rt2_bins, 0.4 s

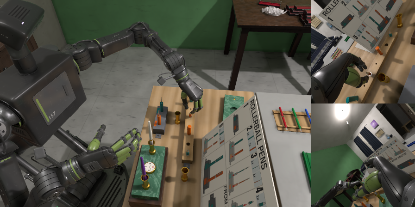R 427 -77 289, -1 100 0, 97 1 24, 96, tips 15 -12 123, 21 106 124, 4 106 125, -13 107 122, -28 104 102. L 531 287 77, 0 0 -100, -97 25 0, 20, tips 15 -29 124, 23 -64 126, 6 -64 126, -10 -40 66, -21 -39 59. Camera 726 -404 801, -34 64 -69, 91 42 -5

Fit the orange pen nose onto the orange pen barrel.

0 128 128 128 128 128 128 0 128 128 128 128 128 128 128 128 128 128 128 128 128 128 128 129 127 122 128 128 128 202 128 128 128 128 128 128 128 128 128 128 128 128 128 128 128
